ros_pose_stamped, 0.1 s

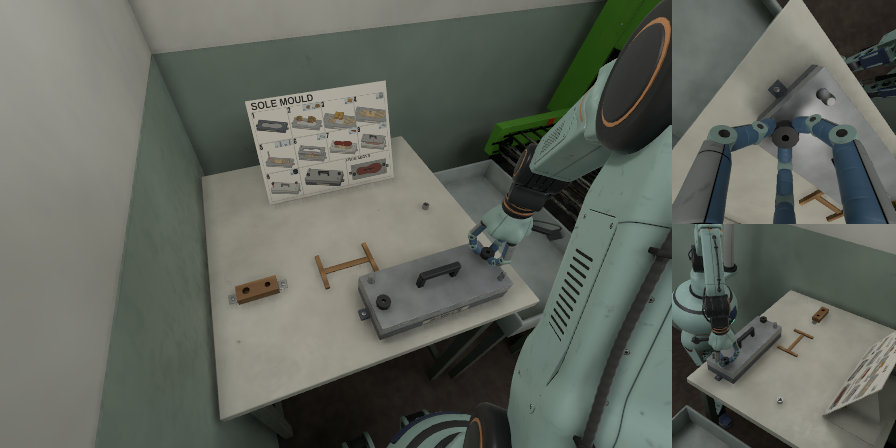R 318 -290 936, -1 0 -100, -27 96 0, 23, tips 0 -19 146, 18 8 146, -17 11 146. Base. Head -19 50. Camera 45 186 1526, 61 -21 -76, -32 -95 0
pose: {position: {x: 0.3181, y: -0.2898, z: 0.9364}, orientation: {x: 0.136, y: -0.991, z: -0.001, w: 0.005}}
gripper: {position: 0.0232}
thumb: {thumb_x: 0.0000, thumb_y: -0.0188, thumb_z: 0.1458}
index: {index_x: 0.0183, index_y: 0.0084, index_z: 0.1457}
middle: {middle_x: -0.0166, middle_y: 0.0110, middle_z: 0.1458}
base: {forward: 0.0000, left: 0.0000, turn_left: 0.000}
head: {pan: -0.325, tilt: 0.869}

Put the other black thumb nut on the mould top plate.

pose: {position: {x: 0.3160, y: -0.2900, z: 0.9344}, orientation: {x: -0.095, y: -0.995, z: -0.005, w: 0.003}}
gripper: {position: 0.0086}
thumb: {thumb_x: 0.0010, thumb_y: -0.0039, thumb_z: 0.1388}
index: {index_x: -0.0038, index_y: -0.0011, index_z: 0.1328}
middle: {middle_x: 0.0022, middle_y: -0.0007, middle_z: 0.1348}
base: {forward: 0.0000, left: -0.0001, turn_left: 0.000}
